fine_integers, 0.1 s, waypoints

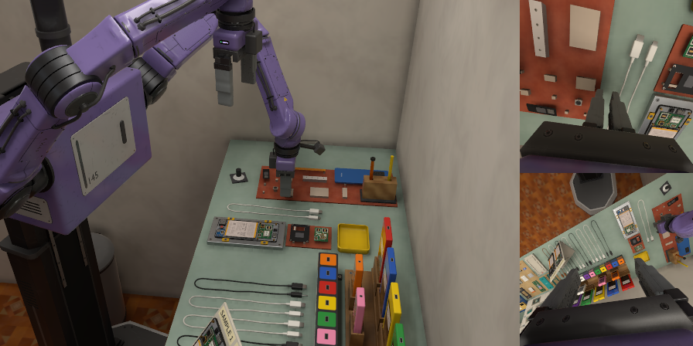R 419 60 493, 0 0 -100, 0 100 0, 94. L 416 364 47, 1 0 -100, 28 -96 0, 14. Base. Camera 837 -819 955, -32 76 -56, 92 39 0
41944,5992,49316,2,-31411,-16,9400,41597,36398,4676,31053,4475,95,1392,0,0,0

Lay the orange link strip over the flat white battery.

41998,5897,49291,-8,-31414,-4,9400,41929,48476,4676,31117,4486,123,1392,27,-1,6
